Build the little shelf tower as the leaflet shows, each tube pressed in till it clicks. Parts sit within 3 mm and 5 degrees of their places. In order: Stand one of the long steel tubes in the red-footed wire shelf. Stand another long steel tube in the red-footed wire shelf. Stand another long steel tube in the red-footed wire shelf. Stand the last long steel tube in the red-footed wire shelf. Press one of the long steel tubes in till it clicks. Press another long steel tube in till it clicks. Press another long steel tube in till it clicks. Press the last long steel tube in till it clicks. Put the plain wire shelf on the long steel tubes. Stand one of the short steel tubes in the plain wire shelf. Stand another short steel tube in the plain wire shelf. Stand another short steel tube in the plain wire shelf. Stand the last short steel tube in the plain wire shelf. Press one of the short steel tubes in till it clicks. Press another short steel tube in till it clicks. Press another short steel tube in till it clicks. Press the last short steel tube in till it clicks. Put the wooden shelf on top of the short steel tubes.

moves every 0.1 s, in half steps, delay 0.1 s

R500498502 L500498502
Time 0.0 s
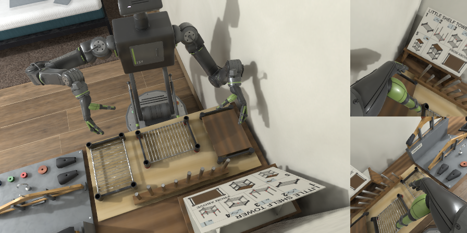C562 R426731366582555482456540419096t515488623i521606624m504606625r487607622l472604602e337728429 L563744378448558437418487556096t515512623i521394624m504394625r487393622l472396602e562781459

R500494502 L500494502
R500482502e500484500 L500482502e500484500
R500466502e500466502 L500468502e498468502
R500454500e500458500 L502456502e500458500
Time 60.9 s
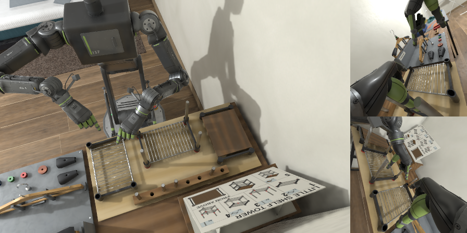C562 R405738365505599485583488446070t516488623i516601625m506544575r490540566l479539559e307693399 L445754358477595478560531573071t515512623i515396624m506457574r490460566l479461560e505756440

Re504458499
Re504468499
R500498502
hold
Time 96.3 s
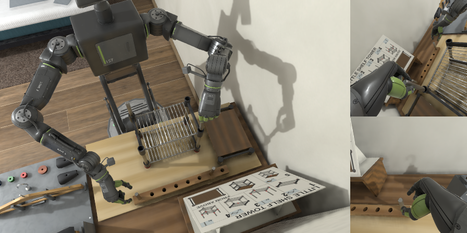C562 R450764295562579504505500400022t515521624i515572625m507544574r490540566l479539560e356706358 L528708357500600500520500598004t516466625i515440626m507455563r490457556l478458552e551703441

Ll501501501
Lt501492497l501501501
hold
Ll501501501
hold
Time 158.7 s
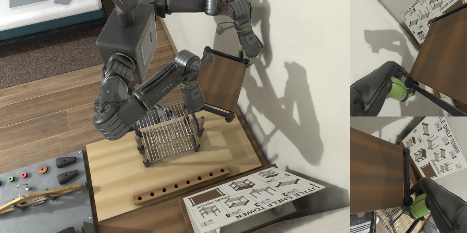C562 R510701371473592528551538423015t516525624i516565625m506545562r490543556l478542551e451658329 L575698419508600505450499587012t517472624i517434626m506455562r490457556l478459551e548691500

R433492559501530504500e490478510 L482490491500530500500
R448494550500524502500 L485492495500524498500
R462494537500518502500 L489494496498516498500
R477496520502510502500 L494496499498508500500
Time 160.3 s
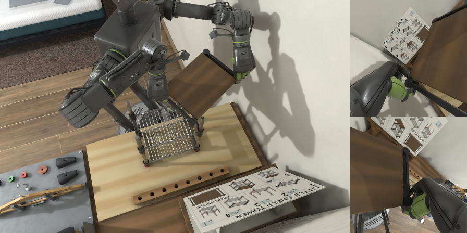C562 R482699377487592538513539409015t516525624i516564625m506545562r490543556l478542551e423654338 L562697393509600501491500600012t517472624i518434626m506455562r490457556l478459551e557692479

B502513425
B502513425
B502512426
B502511430
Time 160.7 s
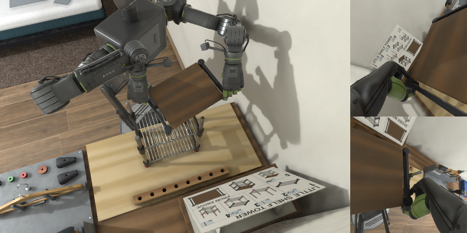C562 R466699376496592540492539408015t516525624i515564625m506545562r490543556l478542551e399654352 L547697373509600499515500599012t517472624i518434626m506455562r490457556l478459551e562692458

B501511436
R498500502 B501510443
B501508452
B501506464
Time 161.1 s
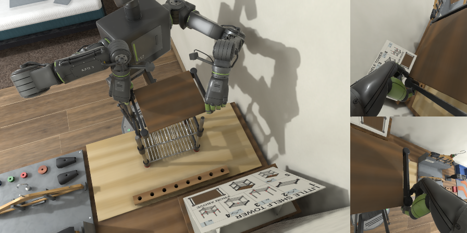C562 R454699377502592540477539411015t516525624i515564625m506545562r490543556l478542551e386654363 L534697361509600497530500595012t517472624i518434626m506455562r490457556l478459551e563692444

B500504476
B500502488
Lt500481494i501522492
Rt498521494
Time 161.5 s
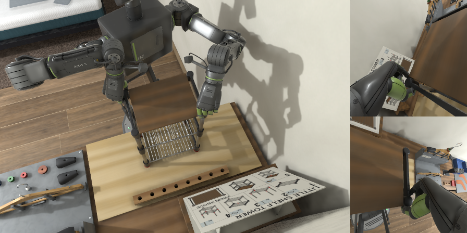C562 R450699378505592540472539413015t516525624i515564625m506545562r490543556l478542551e380654370 L528697357509600497537500593012t517472624i517434626m506455562r490457556l478459551e562691436

hold
hold
R501498504498500500500 L501498506498500500500
R501504504492498503500 L502506510492498503500
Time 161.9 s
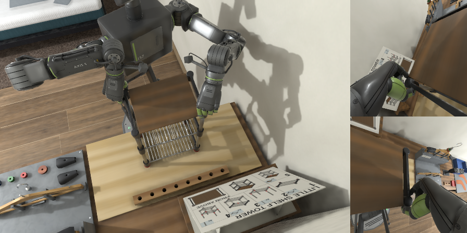C562 R450699378505592539472539412015t515525624i515564625m506545562r490543556l478542551e380653370 L528697357509600496537500593012t517472624i516434626m506455562r490457556l478459551e562692436

R499512504487498504500 L502514512485496505500
R499514504485498505500 L504518513483496505500
R499512504485496505500 L504518511485496507500
L503510508491496504500
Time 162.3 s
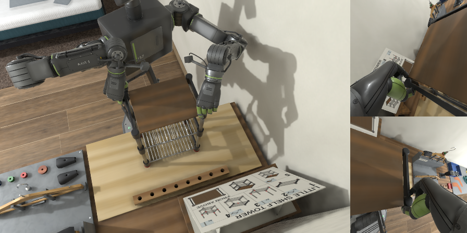C562 R450703378501596528472527408015t515525624i515564625m506545562r490543556l478542551e382651370 L528701359505599486535512593012t517472624i516434626m506455562r490457556l478459551e567699441

R500502502
R498500502500500500500
hold
R500500502 L503500504
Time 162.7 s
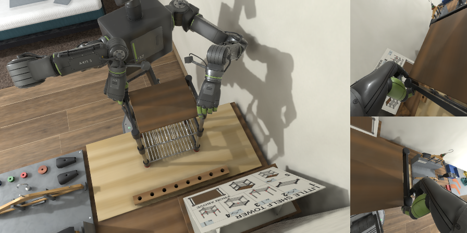C562 R449703377500596527472526408015t515525624i515564625m506545562r490543556l478542551e382651370 L528701359505599484535513593012t517472624i516434626m506455562r490457556l478459551e567700442

R502508502 L502508502
R502518502502500500500 L504516499500500500500
R500522502 L502520500
R500518502 L500516502
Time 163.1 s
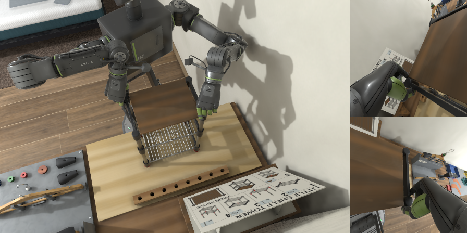C562 R450707377500596527472527408015t515525624i515564625m506545562r490543556l478542551e382652369 L528705358505599485535513593012t517472624i516434626m506455562r490457556l478459551e567702442

R500510502 L500508502
Lt500481494
hold
hold
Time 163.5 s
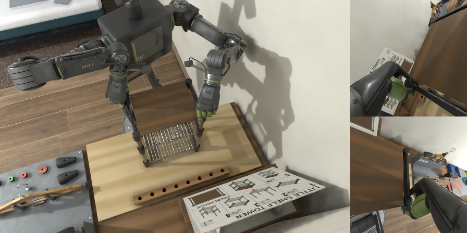C562 R450708377500596528472527408015t515525624i515564625m506545562r490543556l478542551e383653368 L528706358505599485535513593013t516472624i516434625m506455562r490457556l478459551e567703442

R498512502t499516496i503484495 L500510502t500485496i502517495
R498522502t500506499i501494499 L501520504t500495499i501506499
R500514502t500499500i500501500 L503516504t500501500i500499500
R501498504t500497500i500503500 L503498504t500503500i500497500
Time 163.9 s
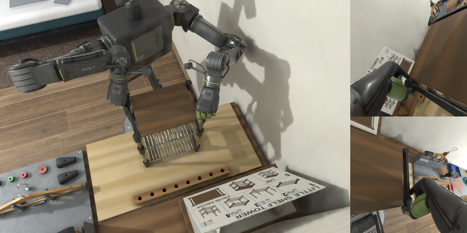C562 R450711377500596528472527408016t515524625i516564625m506545562r490543556l478542551e383654367 L528709358506599485535512593014t516473624i516433626m506455562r490457556l478459551e567704443

R500472502t500496500i500505500 L501476506t500505500i500495500
R502446498500496498500t500489500i500514500m500499505r500498504l501498503 L499454506t499512500i500488500m500501505r500502503l500500503
R509432496500486498500t500493500m500498507r500499504l500499503e499482514 L497438507500498500500t499510500i500490500m500502507r500502506l500501503
R516430499500474500500i500508500m500499508r500498507l500499504e507476515 L497426505500496500500i500494500m500501508r500501505l501502506
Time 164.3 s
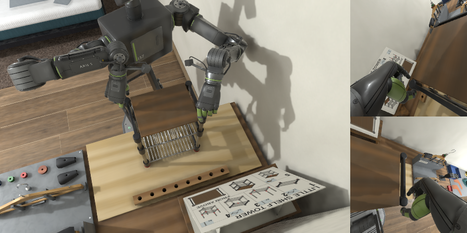C562 R450702376500596528477527407030t515515625i515576626m506544566r490541559l478541553e382652369 L528701359506599484534513593029t516483625i516423626m506456566r490459559l478459553e567700442

R523438502500468502500t500501500m500500506r500500504l500499502 L501420504500492500500m500500507r500500503l500501504
R525446502500464500500t500501500m500500505r500500504l501498504 L503418504500490500500m500500505r500500502l500500503
R525450504500462500500r500500502 L500432502500492500500r500500502l500500502
R521454504500464500500m500500502r500500502l501499504 L500450502500494500500r500500502
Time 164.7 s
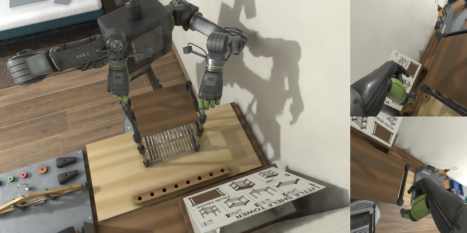C562 R455691376493596527499527404031t515515625i515578625m506543573r490541563l478539557e384649371 L528686359506599485529513595031t515485624i516421626m506456573r490459562l478460557e565691439

R517462505500472500500r500500502l501500502 L500474502m500500501r500500502
R513472506500480500500 Lr500500502l501500501
R509484504500488500500r500499501 L501498504
Lr500501501
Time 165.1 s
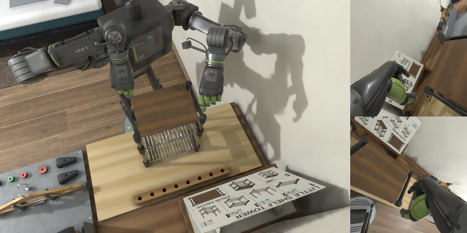C562 R458683376487596525518527406031t515515625i515578625m506544574r490541566l479539559e386647371 L528681359506599485527513595031t515485624i516421626m506457574r490459565l479460559e563686438

Lr500501501
hold
Ll500501501
hold
L503498504
R501500504
hold
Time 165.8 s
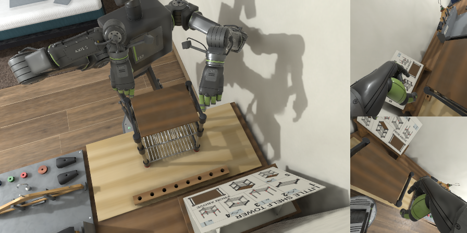C562 R458684376487596525519527406031t515515625i515578625m506544574r490540566l479539559e386647371 L528681359506599485527513595031t515485624i516421626m506457574r490460566l479461560e563686438

hold
R501498504 L501498504
hold
hold
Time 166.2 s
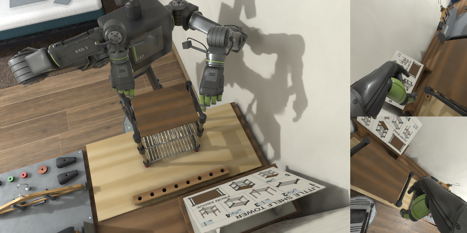C562 R458684376488596525518527406031t515515625i515578625m506544574r490540566l479539559e386647371 L528681359506599485527513595031t515485624i516421626m506457574r490460566l479461560e563686438

hold
hold
hold
hold
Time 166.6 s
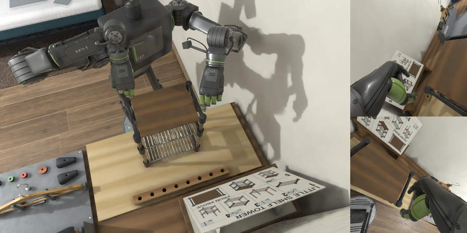C562 R458684376488596525518527406031t515515625i515578625m506544574r490540566l479539559e386647371 L528681359506599485527513595031t515485624i516421626m506457574r490460566l479461560e563686438

done
